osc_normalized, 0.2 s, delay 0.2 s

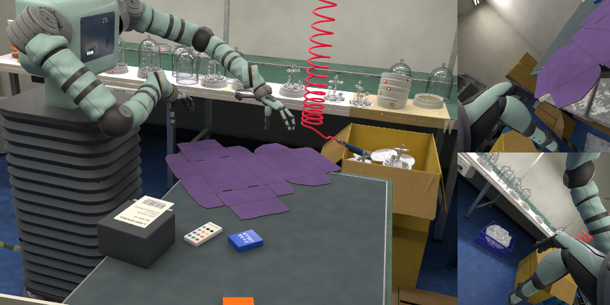R 277 205 873, 7 25 -97, 26 93 26, 81, tips 13 -10 103, 18 89 104, 3 89 105. L 625 212 873, 24 -10 -97, -89 38 -26, 81, tips 13 11 103, 18 -88 105, 3 -90 105. Base. Camera 899 -1275 1416, -26 88 -39, 95 30 4

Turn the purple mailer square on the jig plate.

[0.170, -0.228, -0.002, 0.003, 0.005, -0.122, -1.00, 0.000, 0.000, 0.000, 0.000, 0.000, 0.000, 0.000, 0.000, 0.000, -0.041, -0.261, -0.011, 0.002, 0.001, -0.117, -1.00, 0.000, 0.000, 0.000, 0.000, 0.000, 0.000, 0.000, 0.000, 0.000, 0.000, 0.000, 0.000]
